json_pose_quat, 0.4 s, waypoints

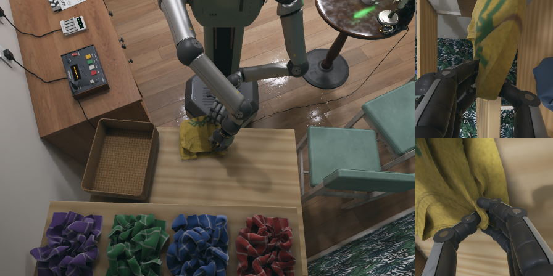R 620 -31 774, 1 -24 -97, 15 96 -24, 1, tips 0 -10 146, 23 -1 146, 0 9 149, -23 1 145. L 490 -51 753, 90 -43 -9, -8 4 -100, 8, tips 0 16 145, 23 -5 147, 0 -10 149, -23 -1 147. Base. Camera 1088 -35 2008, -38 -3 -93, -2 100 -3
{"right": {"position": [0.620, -0.031, 0.774], "rotation": [0.012, 0.073, 0.990, -0.122], "gripper": 0.001, "thumb": [0.000, -0.010, 0.146], "index": [0.023, -0.001, 0.146], "middle": [0.000, 0.009, 0.149], "ring": [-0.023, 0.001, 0.145]}, "left": {"position": [0.490, -0.051, 0.753], "rotation": [0.361, -0.394, 0.626, -0.568], "gripper": 0.008, "thumb": [0.000, 0.016, 0.145], "index": [0.023, -0.005, 0.147], "middle": [0.000, -0.010, 0.149], "ring": [-0.023, -0.001, 0.147]}, "base": [0.000, 0.000, 0.000]}

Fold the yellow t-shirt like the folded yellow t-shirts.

{"right": {"gripper": 0.000, "thumb": [0.000, 0.003, 0.140], "index": [0.023, -0.004, 0.144], "middle": [0.000, -0.002, 0.144], "ring": [-0.023, -0.001, 0.144]}, "left": {"rotation": [0.360, -0.395, 0.626, -0.568], "gripper": 0.054, "thumb": [0.000, 0.042, 0.145], "index": [0.023, -0.036, 0.147], "middle": [0.000, -0.040, 0.147], "ring": [-0.023, -0.038, 0.147]}}
